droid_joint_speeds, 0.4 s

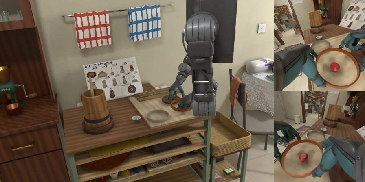R joints -1 80 -64 116 122 -6 -54, 219 -249 64, -25 33 -91, 80 60 0, 57, tips 10 -2 124, 12 97 125, 6 44 71, -10 40 63. L joints -4 0 -90 89 -47 -94 133, 153 -151 59, 24 -34 -91, -81 -58 0, 58, tips 7 4 124, 13 -95 125, 6 -43 71, -10 -40 63. Torso joints 538. Base. Camera -45 1188 749, 33 -86 -38, -94 -32 -8

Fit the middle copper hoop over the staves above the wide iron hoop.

[0.80, 0.05, -0.71, 0.11, -0.86, 0.05, 1.04, 0.56, 0.000, 0.000, 0.000, 0.000, 0.000, 0.000, 0.000, 0.000, 0.000, 0.000, 0.000, 0.000, 0.10, 0.10, 0.03, 0.25, 0.09, -0.06, -0.13, 0.55, 0.000, 0.000, 0.000, 0.000, 0.000, 0.000, 0.000, 0.000, 0.000, 0.000, 0.000, 0.000, -0.002, 0.000, 0.000, 0.000]
